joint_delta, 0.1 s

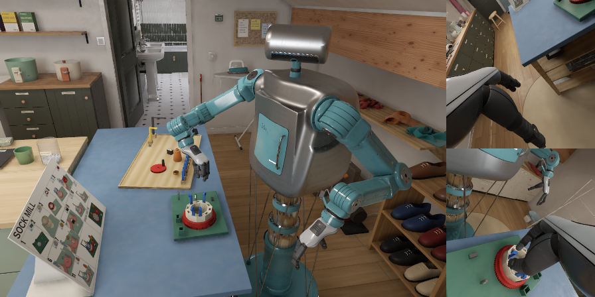R joints 52 34 -56 101 90 -81 -55, 380 -85 160, -3 1 -100, -35 94 2, 10, tips 15 29 124, 16 65 125, 7 43 72. L joints -45 14 34 144 39 -73 -4, 192 365 89, -14 -3 -99, -99 -5 14, 96, tips 15 12 123, 21 -106 124, 4 -106 125. Torso joints 392. Base. Camera 725 846 794, -38 -81 -45, -91 42 1

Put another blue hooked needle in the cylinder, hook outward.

R430631557620466587652501t500500500i500500500m499501502 B500500500
